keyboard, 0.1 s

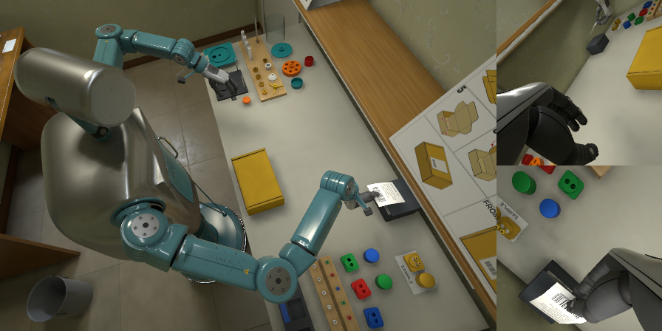R 292 820 288, 90 35 25, -34 94 -10, 0, tips 14 39 124, 17 49 125, 4 51 123. L -189 792 735, 13 99 -4, -96 14 25, 31, tips 15 -24 124, 21 -69 126, 4 -70 125. Base. Camera 993, -11 88 45, 99 13 0

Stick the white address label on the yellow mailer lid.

R> a1 r1
